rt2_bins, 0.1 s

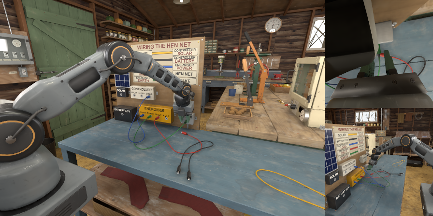R 669 -230 89, 39 -1 -92, 0 -100 1, 27. Base. Camera -88 -457 375, 87 41 -28, 43 -90 -1

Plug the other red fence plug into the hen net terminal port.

0 119 124 133 127 130 144 182 128 128 128
